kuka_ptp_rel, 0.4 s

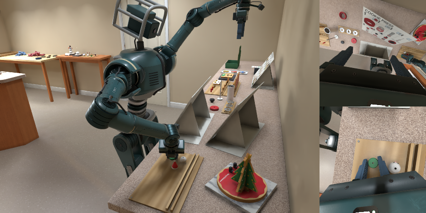R joints 86 70 -124 122 -80 45 -72, 283 -208 904, -17 47 -87, 94 34 -1, 29. L joints 147 22 -137 53 -39 109 -163, 490 260 1408, 0 0 -100, 0 -100 0, 110. Torso joints 488. Base. Camera 617 -1005 1522, -40 83 -39, 90 42 -4

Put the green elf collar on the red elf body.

R: PTP_REL {A1 3.35, A2 3.30, A3 2.02, A4 3.38, A5 -0.52, A6 1.43, A7 8.65}
R: GRIP(26.3)
L: PTP_REL {A1 -0.04, A2 -0.01, A3 0.00, A4 -0.05, A5 0.00, A6 0.00, A7 -0.03}
